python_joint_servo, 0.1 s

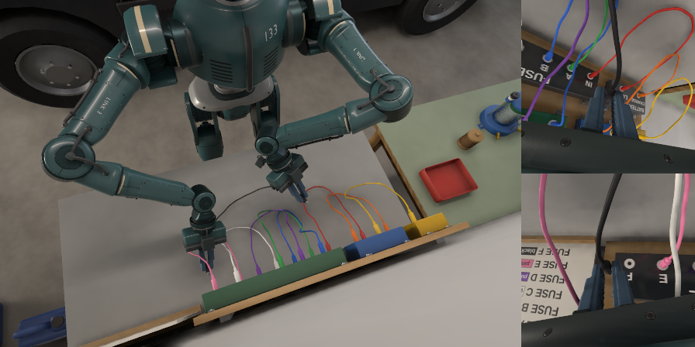R joints 92 41 -129 109 -157 64 -84, 534 -238 905, 71 -18 -68, 0 97 -26, 11. L joints 96 10 -119 115 -127 97 -42, 437 78 970, 62 35 -70, -47 88 3, 11. Torso joints 458. Base. Camera 639 -160 1760, -36 17 -92, 31 95 5
right.servo_j([1.603, 0.717, -2.257, 1.908, -2.743, 1.117, -1.473])
right.gripper.move(0.011)
left.servo_j([1.682, 0.176, -2.072, 2.010, -2.217, 1.687, -0.729])
left.gripper.move(0.011)
torso.move(0.458)
base.move(0.000, 0.000, 0.000)

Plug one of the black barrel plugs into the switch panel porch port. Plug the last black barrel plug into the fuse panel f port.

right.servo_j([1.595, 0.704, -2.254, 1.893, -2.741, 1.116, -1.471])
right.gripper.move(0.000)
left.gripper.move(0.000)
